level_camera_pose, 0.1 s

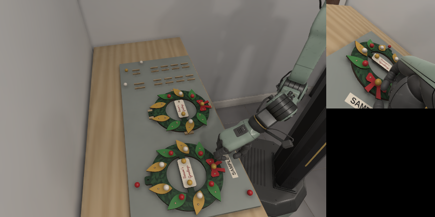R 222 712 420, -4 100 0, -98 -4 -18, 13, tips 23 33 129, 23 79 131, 8 52 90, -13 49 79. Base. Camera 1636, -2 72 69, 100 3 0
R555678355496600500402496482013t500500500i500500500m500500500r500500500 B500500500

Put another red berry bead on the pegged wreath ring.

R563678345497600499402497482013m500500499r500499499
